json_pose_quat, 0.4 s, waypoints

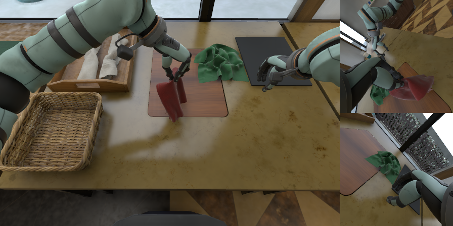R 536 -272 122, -1 1 -100, 100 0 -1, 25, tips 13 20 104, 18 58 105, 3 58 105. L 521 -17 162, 0 0 -100, 4 100 0, 0, tips 12 -29 105, 19 -39 104, 3 -41 105. Base. Head 0 43. Camera 209 -2 487, 52 0 -85, 0 -100 0
{"right": {"position": [0.536, -0.272, 0.122], "rotation": [0.004, -0.709, -0.705, 0.000], "gripper": 0.025, "thumb": [0.013, 0.020, 0.104], "index": [0.018, 0.058, 0.105], "middle": [0.003, 0.058, 0.105]}, "left": {"position": [0.521, -0.017, 0.162], "rotation": [0.000, -0.019, -1.000, 0.000], "gripper": 0.000, "thumb": [0.012, -0.029, 0.105], "index": [0.019, -0.039, 0.104], "middle": [0.003, -0.041, 0.105]}, "base": [0.000, 0.000, 0.000], "head": [0.000, 0.752]}

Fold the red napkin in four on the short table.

{"right": {"position": [0.536, -0.271, 0.122], "middle": [0.004, 0.059, 0.105]}, "left": {"position": [0.506, 0.010, 0.197], "rotation": [0.002, -0.020, -1.000, -0.001], "thumb": [0.014, -0.046, 0.099], "index": [0.017, -0.031, 0.101], "middle": [0.004, -0.036, 0.103]}}
